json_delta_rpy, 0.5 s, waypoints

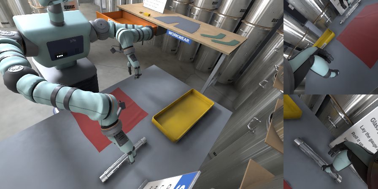R 787 -96 61, 0 0 -100, 100 2 0, 39, tips 13 13 105, 18 65 106, 4 65 105. L 489 202 88, 0 0 -100, -100 0 0, 33, tips 12 -16 105, 18 -62 105, 4 -62 105. Base. Camera 928 -228 550, -45 55 -70, 69 72 12

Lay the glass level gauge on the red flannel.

{"right": {"position": {"x": 3.2, "y": 3.1, "z": -42.8}, "rotation": {"roll": 0.0, "pitch": 0.2, "yaw": 1.7}, "grip": 0.27, "thumb": {"thumb_x": 0.1, "thumb_y": 8.1, "thumb_z": 0.0}, "index": {"index_x": 0.0, "index_y": -11.3, "index_z": 0.0}, "middle": {"middle_x": 0.0, "middle_y": -9.6, "middle_z": 0.0}}, "left": {"position": {"x": 0.2, "y": 0.0, "z": -0.2}, "thumb": {"thumb_x": -0.1, "thumb_y": -0.3, "thumb_z": 0.1}, "index": {"index_x": 0.0, "index_y": -0.2, "index_z": 0.0}, "middle": {"middle_x": -0.1, "middle_y": -0.1, "middle_z": -0.7}}, "base": {"forward": 0.0, "left": -0.1, "turn_left": 0.0}}
